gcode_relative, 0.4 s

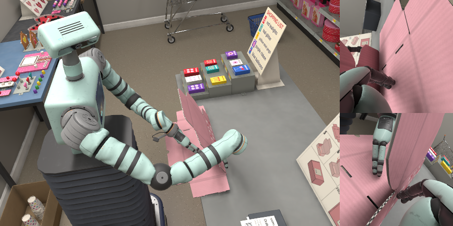R 539 -167 863, 0 0 -100, -13 99 0, 81, tips 13 -11 103, 17 88 104, 4 90 105. L 429 -37 812, 44 23 -87, -55 83 -6, 81, tips 11 8 102, 16 -90 104, 4 -93 105. Base. Camera 349 -1020 1832, 1 78 -63, 99 -11 -12

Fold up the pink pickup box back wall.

T1 G91 G1 X-17.6 Y-0.3 Z-7.2
T2 G91 G1 X-1.7 Y-1.7 Z1.5 A4.8 B-7.9 C-0.4 S80.6
T2 M100 (thumb) 2.5 0.1 0.7
T2 M100 (index) 1.1 0.7 0.4
T2 M100 (middle) -0.6 1.6 0.0
